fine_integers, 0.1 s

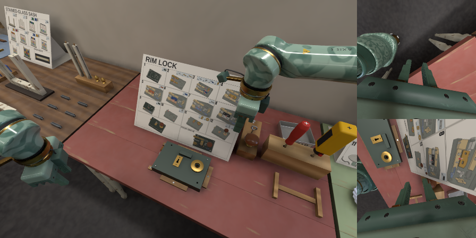R 489 -185 182, 1 0 -100, 90 -43 0, 32. L 363 333 96, 1 0 -100, 97 24 1, 28. Base. Head 0 48. Camera 163 0 565, 67 0 -74, 0 -100 0
48934,-18488,18170,26516,16829,90,3185,36282,33330,9565,19298,24744,83,2800,0,0,0,-5,8378

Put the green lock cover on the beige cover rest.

48169,-14155,15040,26554,16864,107,3185,36288,33342,9543,19297,24741,72,2800,-2,-5,-1,-5,8378
